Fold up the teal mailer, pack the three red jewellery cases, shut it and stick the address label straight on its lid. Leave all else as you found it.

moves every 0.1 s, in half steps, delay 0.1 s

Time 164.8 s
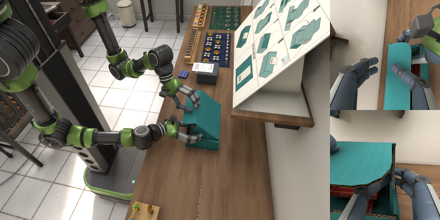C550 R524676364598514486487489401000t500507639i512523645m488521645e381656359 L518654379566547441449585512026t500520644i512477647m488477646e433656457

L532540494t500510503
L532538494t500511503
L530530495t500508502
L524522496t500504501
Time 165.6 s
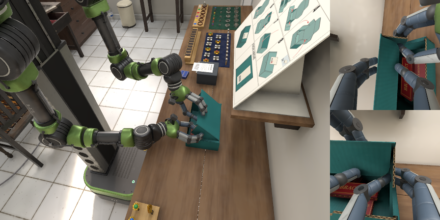C550 R524675364598514486487489401000t500507639i512523645m488521645e381656359 L525663377565549441448584512036t500530647i512477647m488477646e435655456

Lt500495499
Lt500495499
Rt500516487i500485496m500488496 Lt500495499
R493504498t500506496i500494499m500495499 Lt500495499
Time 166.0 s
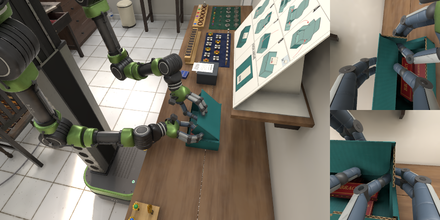C550 R524675364598514486487489401000t500507639i512523646m488521645e381656359 L525663377565549441448584512033t500528646i512477647m488477646e435655456

R494504496t500499500i500501500m500501500 Lt500494499
R493504492t500498500i500502500m500502500
R494502489t500498500i500503500m500503500
R494500487t500497499i500504500m500504500 Lt500495499
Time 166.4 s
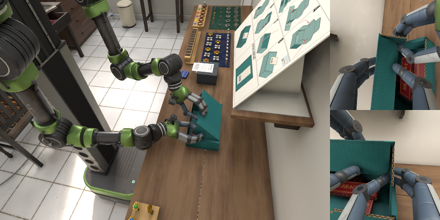C550 R524675363598514486488488401002t500504640i512524646m488522646e381656360 L525663377565549441448584512031t500525646i512476647m488477646e435655456

R496498489t500483502m500504500
R496498489t500476503i500501500m500501500
R495498491t500475504i500498501m500498501 Li500502499
R484496495t500488503i500496501m500496501 Lt500498499i500503499
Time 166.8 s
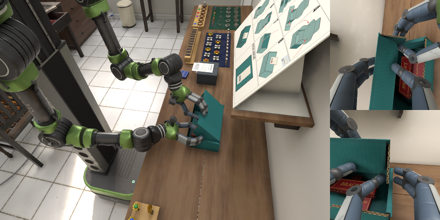C550 R523675361598514486488489401020t500489642i512527646m488526646e381656360 L526663377565548441448584512030t500523646i512475647m488476647e436655456

R468494500t500498502i500494501m500495501 Li500504499
R444490503503500501500i500494500m500496500
R428486504503502503500t500502500
R432482492512504511500 Li500505499m500502500
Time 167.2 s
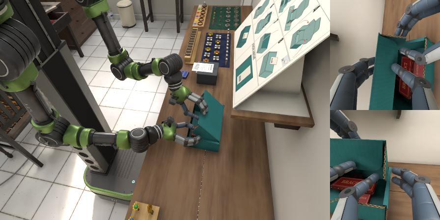C550 R519675361598515486488489401026t500478646i512522647m488521647e377655361 L526663377565548441448584512030t500523645i512475647m488476647e436655456

R452478475519506519500 Lt500499499
R475474462519502527500
R492470454515496533500 Li500505499
R502468453507488535500 Li500506499
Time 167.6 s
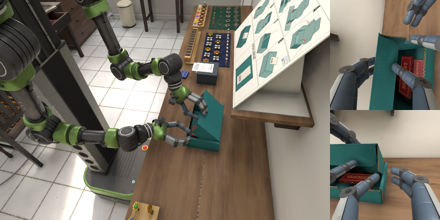C550 R510672358596525486487496401024t500479645i512520647m488520647e370653363 L525663377565548441448585512030t500524645i512476647m488476647e436655456

R506468454501482537500
R507468456499478536500 Lm500502499
R507468458496478535500 Lt500499500i500506498
R507472464497480530500
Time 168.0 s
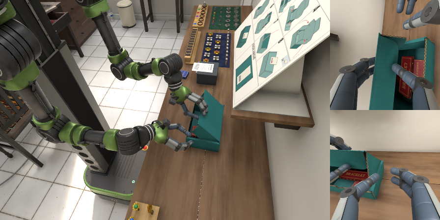C550 R511667351590543495496497400024t500479645i512520647m488520647e380655365 L526663377565548441448585512030t500524645i512476647m488477647e436655456

R506478473497484524500
R503486482499488515500 Li500506498
R499492492499494509500 Lt500499501m500502500
Li500506498
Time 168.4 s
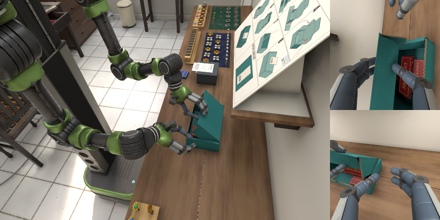C550 R512664346583556503507496400024t500479645i512520647m488520647e392657361 L526663377565548441448584512030t500524645i512477647m488477646e436655456

hold
Lt500498500
Lm500501500
hold
hold
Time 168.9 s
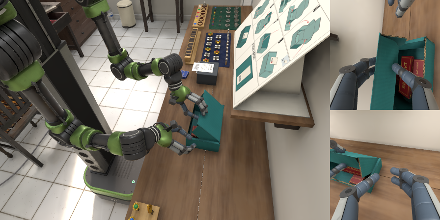C550 R512664345582557504508496400024t500479645i512520647m488520647e393657360 L526663377565548441448584512030t500524646i512477646m488478647e436655456

R499498503
Lt500498499m500500499
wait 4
R530500503497490503500 L496508501499504498500m500500501
R561500501494480508500 L493518504499506498500
R589500501493472511500 L489526506
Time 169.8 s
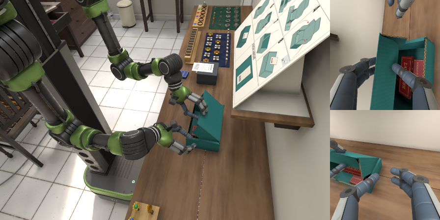C550 R513664346582558505509496400024t500479645i512520647m488520647e394657360 L525663377565548441448585512030t500524645i512477646m488477646e436655456

R597502502491468511500 L489530506500506500500
R597504507491468511500 L487530504i500505499
R588506518491470511500 L485530505
R561516539494478508500 L483530506
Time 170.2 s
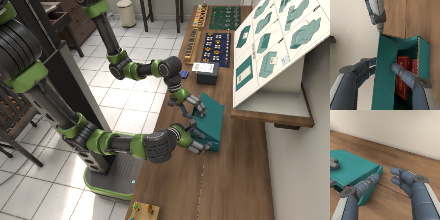C550 R528664346576563515525492404024t500479645i512520647m488520647e414655352 L524667378563548439449585513028t500523645i512478646m488477647e433656458

R532526561496486506500 L485528505t500500501i500504500
R511530566 L487524504t500500501m500500499
R499526557 L489520504t500499500m500501499
R493524538500500500500 Lt500499499
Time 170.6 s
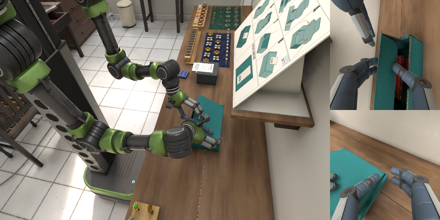C550 R536668354572566521535491407024t500479645i512520647m488520647e422653351 L521671379563548439449585514030t500524646i512478646m488476647e430656460

R490524520
R492518509 Lm500503499
hold
Lt500497499
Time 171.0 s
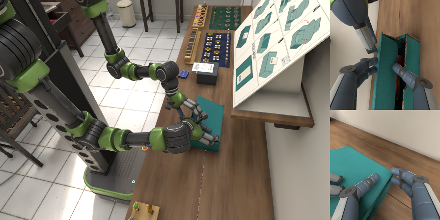C550 R535672358572566521535491407024t500479645i512520647m488520647e420654352 L521673379563548439449585514032t500525646i512477647m488475647e429656461

Lm500503499
Li500503499m500504499
Rt500499501 Lt500496500
R496502499 Lt500499500i500499500m500501500
R494504500t500498501 L500502500t500500499m500500499
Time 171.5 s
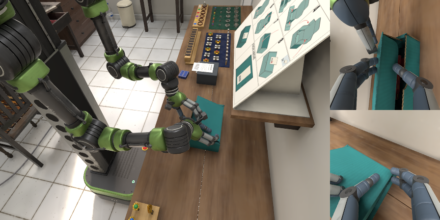C550 R535672359572566521535491407023t500480645i512520647m488520647e420654352 L521673379563548439449585514031t500525645i512478646m488476646e429656461

R492506501 L496502501i500498500m500499500
Rt500498500 L489500504i500498500
L481498506t500501500
L475496506t500501501i500498500
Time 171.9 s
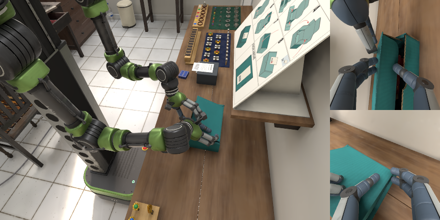C550 R534672359572566521535491407023t500480645i512520647m488520647e419654353 L520673379563548439449585514034t500526645i512476647m488475646e429656461

R494506500t500497501 L470492512
L464488520
R494508500 L459486528
Rt500497501 L456484533
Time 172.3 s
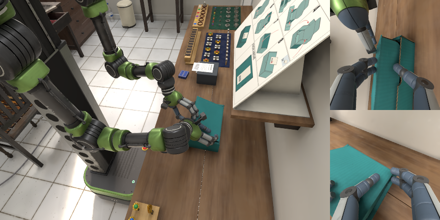C550 R534673359572566521535491407023t500480645i512520647m488520647e419654353 L516672381563548439449585514036t500527646i512474647m488474647e426657464

R491512505494504502500 L461484529m500499500
R488514508487510504500t500496501 L475490521m500499500
R483518512479516507500
R482520514477518505500
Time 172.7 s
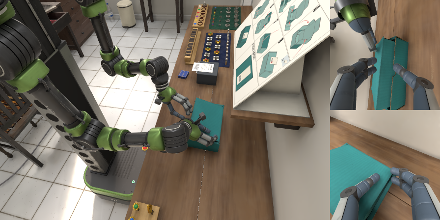C550 R533674359572567518533489406023t500480645i512520647m488520647e417654353 L510670385563548439449585514036t500527646i512474647m488474647e420657468

R480520515478516505500
R483518514482514504500
R487514511488510502500
hold
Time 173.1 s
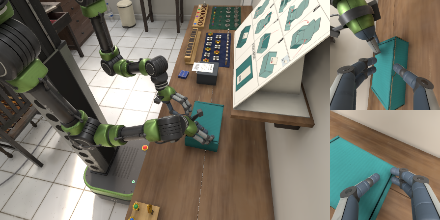C550 R531676361572570503525479406023t500480645i512520647m488520647e413655356 L510670386563548439449585514036t500527646i512474647m488474647e420657468

R493498504496502501500t500495501
R494480502
R496464501t500494501
R498456501t500498501
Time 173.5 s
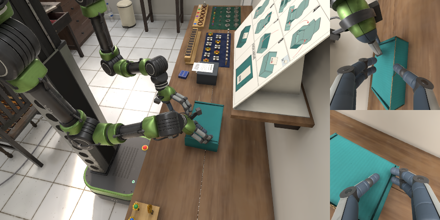C550 R530676361571570499523476406025t500478646i512520647m488520647e412656356 L510670386563548439449585514036t500527646i512474647m488474647e420657468

R498466501t500502500
R498480501t500504499
Rt500503499
hold
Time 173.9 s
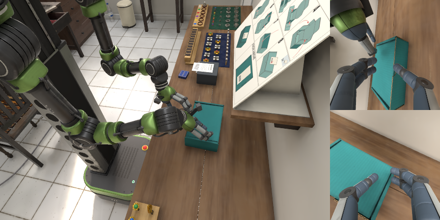C550 R530671361571570499523476406026t500477646i512520647m488520647e413655356 L510670386563548439449585514036t500527646i512474647m488474647e420657468

hold
R501498497501502502500t500504500i500496500m500496500 L499496523499502498500t500496500i500504500m500504500
R503496495502504506500t500507498i500494498m500495498 L500494552499506496500t500495500i500505500m500505500
R505496488501506510500t500503500i500497500m500497500 L503490594496510495500t500495500i500505500m500505500
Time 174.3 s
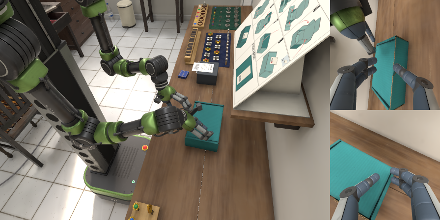C550 R530670361571571499523476406021t500480645i512519647m488519647e414655356 L510670387563548438449585514033t500525646i512475647m488475647e419657468

R503496484502510514500t500508497i500494498m500494498 L504488625493512492500t500496500i500505500m500505500
R505498482501512516500t500515494i500488496m500488496 L506486643493512490500t500492498i500506499m500506499
R505496482501514516500t500502500i500498500m500499500 L506486649491508486500t500499500i500502500m500502500
R505498482501514516500t500493503i500505502m500504502 L505486652491506484500
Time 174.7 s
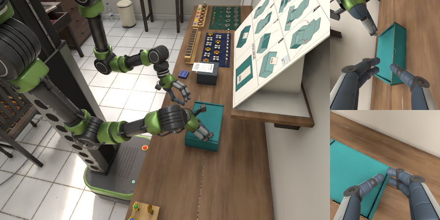C550 R531670358565576496519479404001t500492641i512509644m488510644e417654356 L511668407560543433454587514019t500518645i512482646m488481646e410656471

R503498482503514516500 L505486652490502482500
R503498482502512518500 L505488652491498480500
R503498482502512518500 L505490652493494477500
R505498482501514516500 L507496651496486474500
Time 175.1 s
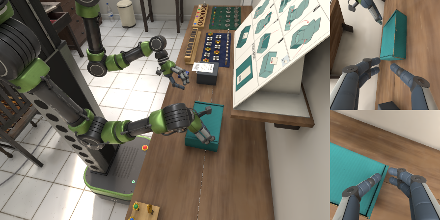C550 R532670355557582492514481403016t500483645i512516646m488516646e422653355 L512666431563533429463592510022t500520645i512481646m488481646e401654466

R503500482501514516500 L509502651498478473500
R503498484501514516500 L510514648503466476500
R503498484502512518500 L510522644506456479500
R503498484502514518500 L508524611506458486500
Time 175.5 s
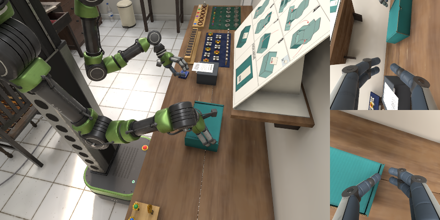C550 R532670352548587489508483402017t500482645i512516647m488516646e427652354 L514666456575523438475597505022t500520645i512481646m488481646e399653456

R503496484501512516500 L505518568
R502498487
R500498494500504506500
hold
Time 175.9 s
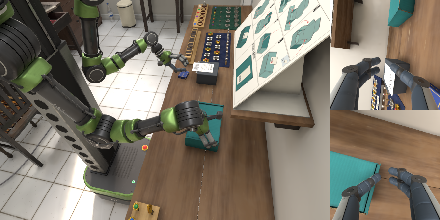C550 R533670350540591487504484401017t500482645i512516647m488516646e432650353 L515669467584520450479598504022t500520645i512481646m488481646e398652451

hold
L498498501
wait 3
L498498501
hold
hold
B496500500
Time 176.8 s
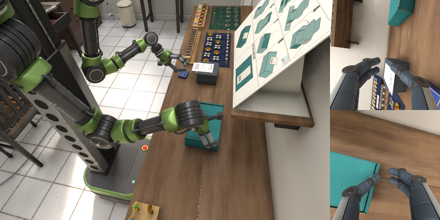C550 R533670350539591487503484401017t500482645i512516647m488516646e433649353 L515669467585520450479598504022t500520645i512481646m488481646e398652451

B484500500
B471500500
B465500500
B471500500
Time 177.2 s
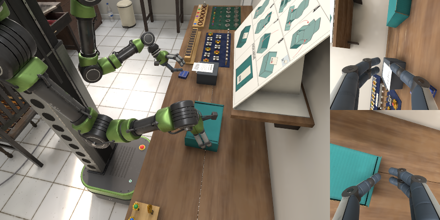C550 R526671352539591487503484401017t500482645i512516647m488516646e427650354 L508669469584520450479598504022t500520645i512481646m488481646e392652453

B485500500
hold
hold
hold
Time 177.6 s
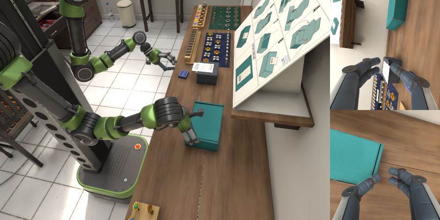C550 R518670354539591487503484401017t500482645i512516647m488516646e419649356 L501668471585520450479598504022t500520645i512481646m488481646e384652455

hold
hold
hold
hold
